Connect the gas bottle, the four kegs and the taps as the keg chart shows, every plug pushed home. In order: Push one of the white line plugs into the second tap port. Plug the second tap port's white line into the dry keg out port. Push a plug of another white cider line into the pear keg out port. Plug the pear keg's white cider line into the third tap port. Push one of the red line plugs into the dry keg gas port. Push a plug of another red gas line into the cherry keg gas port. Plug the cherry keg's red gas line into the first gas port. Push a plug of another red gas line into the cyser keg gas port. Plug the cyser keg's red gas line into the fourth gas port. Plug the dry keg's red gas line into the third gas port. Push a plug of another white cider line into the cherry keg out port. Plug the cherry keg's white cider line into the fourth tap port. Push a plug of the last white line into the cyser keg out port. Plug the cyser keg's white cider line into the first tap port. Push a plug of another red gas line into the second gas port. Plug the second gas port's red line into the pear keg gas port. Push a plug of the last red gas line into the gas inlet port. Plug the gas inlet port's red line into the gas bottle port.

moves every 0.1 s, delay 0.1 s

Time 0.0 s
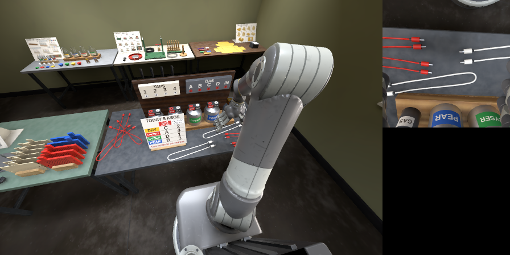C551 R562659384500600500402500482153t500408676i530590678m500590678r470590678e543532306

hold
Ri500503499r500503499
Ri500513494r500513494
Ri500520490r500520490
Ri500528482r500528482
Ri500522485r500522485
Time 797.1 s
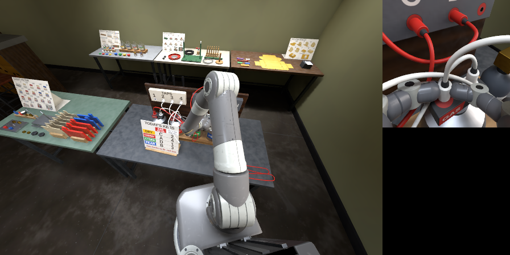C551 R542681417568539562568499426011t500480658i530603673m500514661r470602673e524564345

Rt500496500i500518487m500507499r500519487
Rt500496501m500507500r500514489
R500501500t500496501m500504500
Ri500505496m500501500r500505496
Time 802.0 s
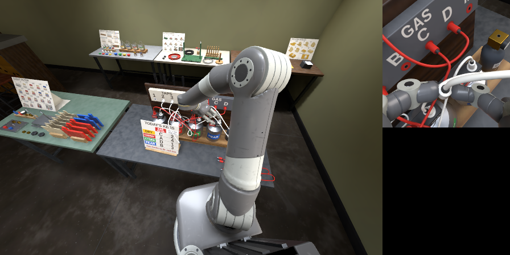C551 R525648410552568551544530415011t500480658i530595676m500514659r470594676e535536315

R460473492512515517500
R459476495509515518500e496495491
R458480498507515519500e498499498
R458483500505516519500
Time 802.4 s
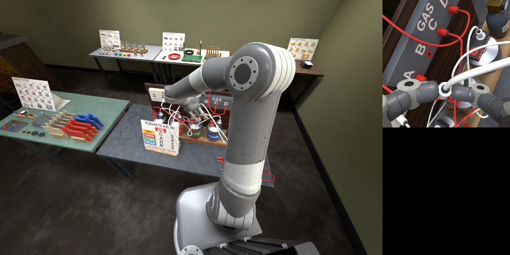C551 R510638408546572552517550415011t500480658i530595676m500514659r470594676e533534311

R457486502503517519500
R457489505502517519500
R458493507502517519500
R459495508502518518500
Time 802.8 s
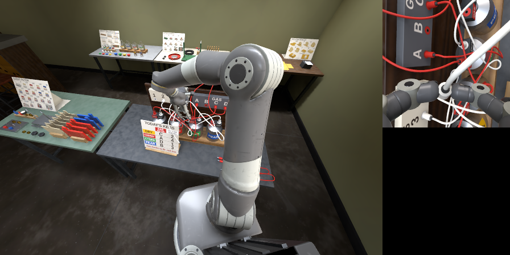C551 R490633409536582545479554418011t500480658i530595676m500514659r470594676e530536314

R458498509503519517500
R457502511504519516500e488516523
R458506513506519515500e486518523
R459509515509519515500
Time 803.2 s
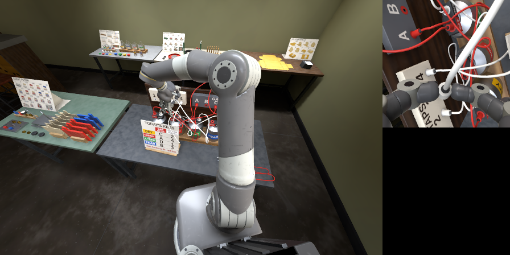C551 R471633413527587540444548433011t500480658i530595676m500514659r470594676e525542323

R458513516511518514500
R458516516513518513500
R459520518514518512500
R460523520515516512500
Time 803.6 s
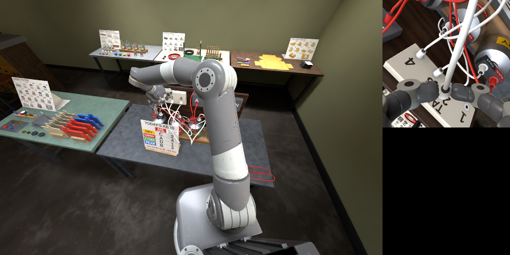C551 R453639421523585548418543462011t500480658i530595676m500514659r470594676e515550331

R461527522516515512500e472527516
R463529524516514513500
R465531526515514513500
R466531526513513512500
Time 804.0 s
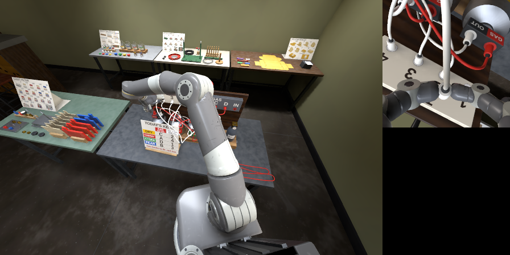C551 R434653433521576562405530497011t500480658i530595676m500514659r470594676e497567340

R470530526510511512500
R476528525508508511500
R483523524506505507500
R488518521503502504500
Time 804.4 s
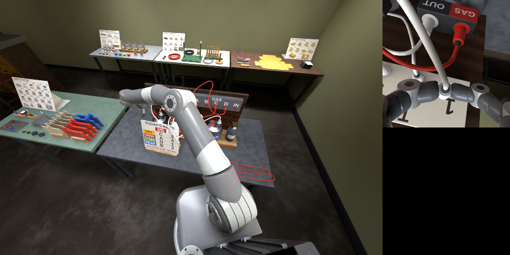C551 R423665444520571567402515514011t500480658i530595676m500514659r470594676e486584344

R494512517
R499506513501499501500
R501502508
hold
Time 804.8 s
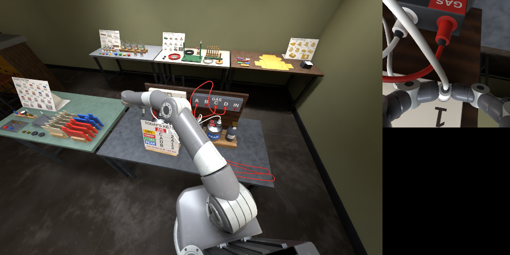C551 R421669450519571568402513514011t500480658i530595676m500514659r470594676e483591345

hold
R501499500
hold
hold
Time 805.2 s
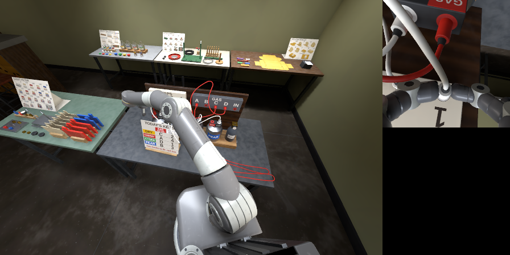C551 R422669450519571568402513514011t500480658i530595676m500514659r470594676e483590345

hold
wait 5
R501502505499500501500
R501503511498500501500
R502504514498500501500
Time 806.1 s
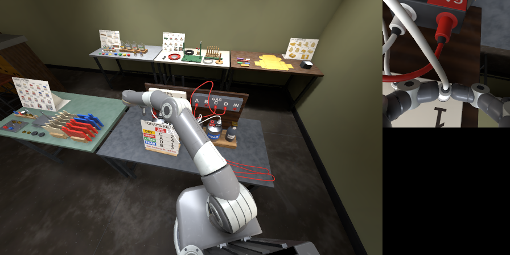C551 R422669451519572567402512514011t500480658i530595676m500514659r470594676e483591346

R501502512498500501500
R502500509
R501499507
R501500506
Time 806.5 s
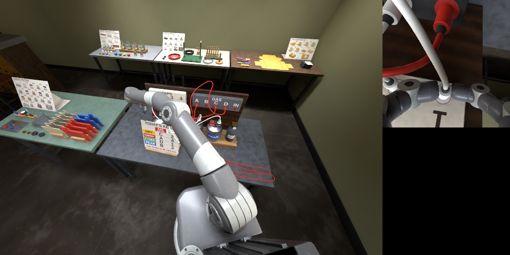C551 R423670456518573565402512514011t500480658i530595676m500514659r470594676e482597347

R501500505
R501499505
R501500505
R502500506
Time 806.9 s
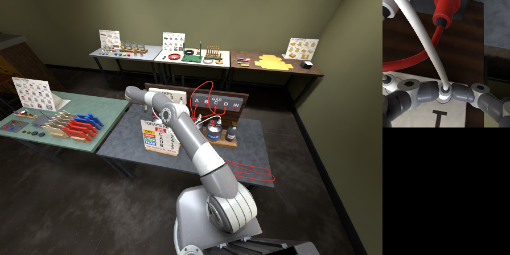C551 R423670458518573566402512514011t500480658i530595676m500514659r470594676e481599347

R502500507
hold
hold
hold
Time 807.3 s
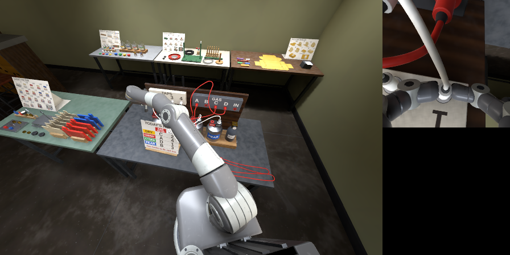C551 R423670460518573566402512514011t500480658i530595676m500514659r470594676e481601347

R501500505
R502500508
R503500510
R503500512
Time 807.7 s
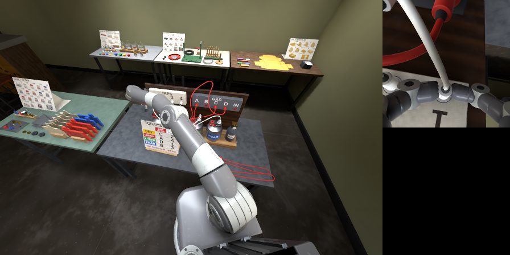C551 R423670461518573565402512514011t500480658i530595676m500514659r470594676e480602348

R503500513
R503499512
hold
hold
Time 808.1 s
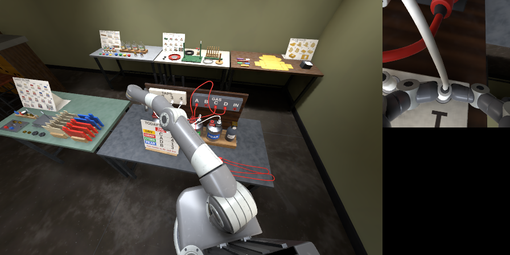C551 R423671463518574565402512514011t500479657i530595676m500514658r470594676e478606348

R502498506
R501498501
R501499500
hold
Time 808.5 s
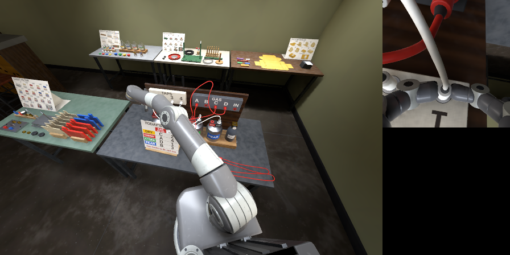C551 R423670461518573566402512514011t500480658i530595676m500514658r470594676e480603347

hold
R502499501t500512494m500483491
R501499499t500504498m500493497e506498502
Rt500499500m500500501
R501500498t500498500m500501500
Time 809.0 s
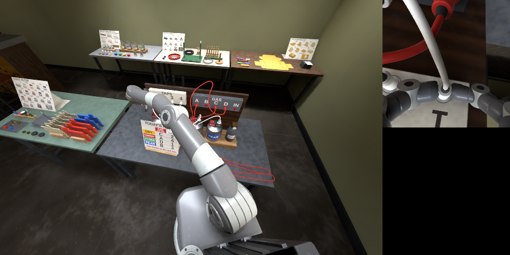C551 R423670461518573566402512514012t500479658i530595676m500514659r470594676e481603347

R500500498500500500500t500497499m500502499
R500500498t500500499m500499499
R500496497t500496500i500502499m500504499r500502499
R500492496t500493500i500515492m500509500r500515492
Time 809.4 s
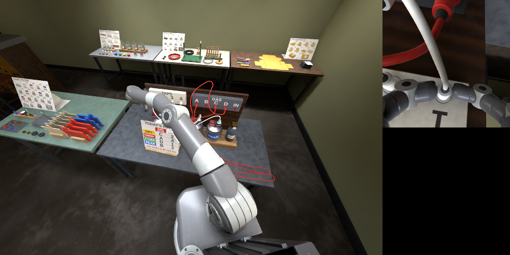C551 R423670460518573566402512513017t500477658i530595676m500517659r470594676e481602347

R498488493t500495500i500520489m500511500r500517491
R497485488i500520488m500506501r500517490
R496482483i500516489r500515490
R495476479i500511491r500513490
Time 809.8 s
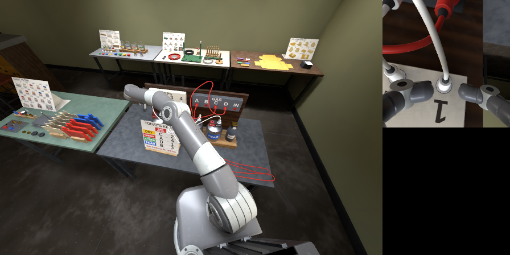C551 R422666457518573566402512513031t500472658i530613666m500526659r470610668e483596347

R494468471r500510492
R496463464498500500500r500506495
R512468461492498500500i500502498
R531478462485495500500e545457497
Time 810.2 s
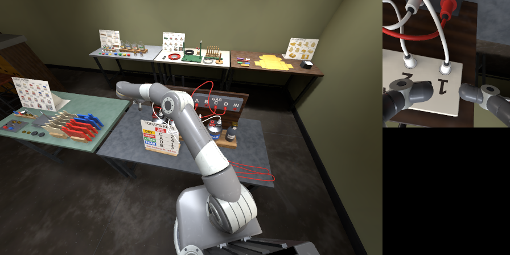C551 R420653445517573566402512513031t500472657i530623658m500526660r470623658e486580342

R544487465482492499500e553463499
R548493466482490498500e552468497
R548498466482489497500e550473495
R549501467483489497500e548478494
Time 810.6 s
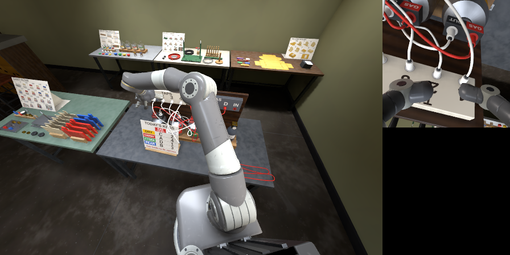C551 R436646428511586550401514498031t500472657i530624657m500526660r470625657e507562340

R550506469485490498500e548482492
R550509470487490499500
R550512470488489500500
R550514470490489500500
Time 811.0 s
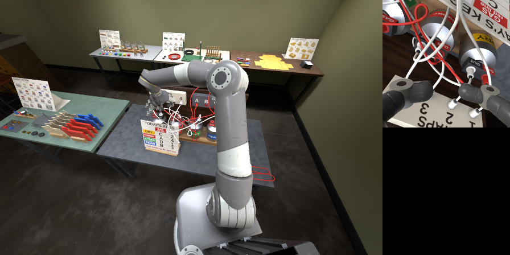C551 R457648413507594533404515478031t500472657i530625657m500526660r470625657e529553335

R550517472491490501500e544492486
R548520473492490501500e543496487
R548522474493490501500e541498486
R548524474494490501500e539500486
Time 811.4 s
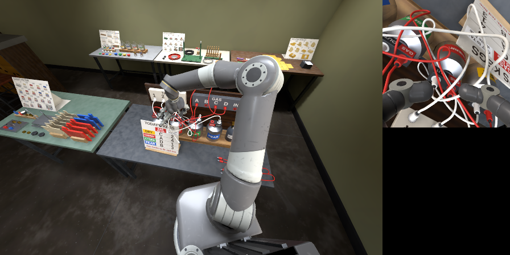C551 R481657398501598521409510459031t500472657i530625657m500526660r470625657e552547326

R547527475494491501500
R546529476494491501500
R545530476495491501500
R545530477496491501500
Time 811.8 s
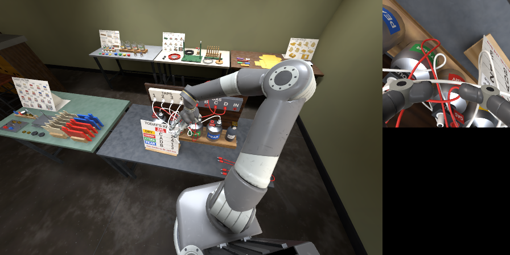C551 R499667388498599514415505447031t500472657i530625657m500526660r470625657e564548322

R544531477496491501500
R544533478496492501500e533514491
R543534479497492501500e532516491
R542535479497492501500
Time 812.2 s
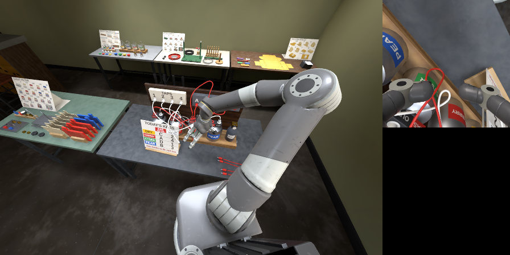C551 R519681378494600508424501436031t500472657i530625657m500526660r470625657e578553317

R542536478498493500500
R541536479500493499500
R540537480501493499500
R540538480501493499500e521517494
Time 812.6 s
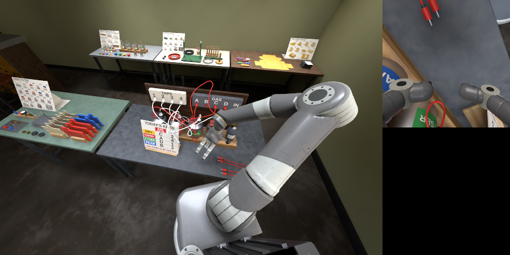C551 R539699367493600505433499426031t500472657i530625657m500526660r470625657e591560312

R539539481501493499500
R538540481500494499500
R534539484500496499500
R528536487e516523501
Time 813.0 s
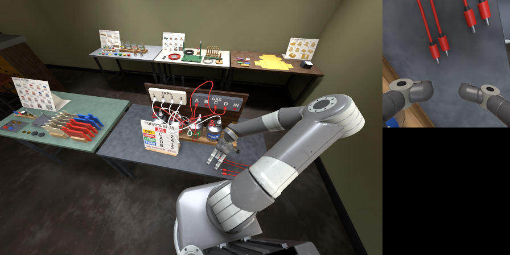C551 R554715359493600505440499420031t500472657i530625657m500526660r470625657e598567311

R520530491
R511522495
R504511498
hold
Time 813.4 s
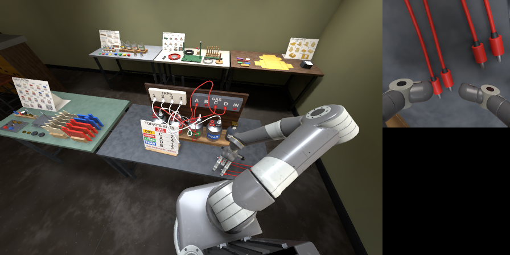C551 R563729355493600505441500419031t500472657i530625657m500526660r470625657e604576312

hold
hold
R500500501500499500500
R506496507504501500500t500501500i500499501m500498499
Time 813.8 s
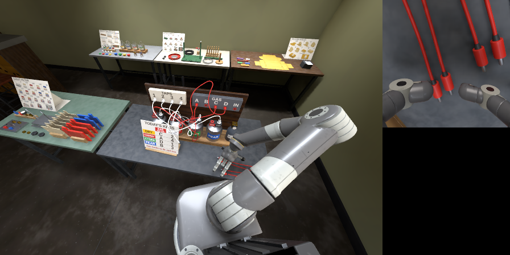C551 R564729355493600505441500419031t500472657i530625657m500526660r470625657e604577312

R516489519510504500500t500503499i500495504m500495498r500496504
R522485527514505500500t500501500i500500501m500499500r500499500e510495477
R524486530515505499500t500503499i500497502m500497499r500497502e516502473
R525490530516505499500t500500501i500503498m500502502r500502498e522512470
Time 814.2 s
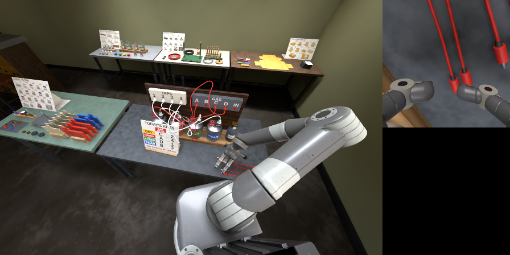C551 R570725362494598518438510422027t500473657i530622659m500523659r470622659e606575307

R524493530516505500500m500501501r500503498e526522468
R524495530516505500500m500502501e529533465
R525498530517505499500e530542463
R519504524514505499500e525542470
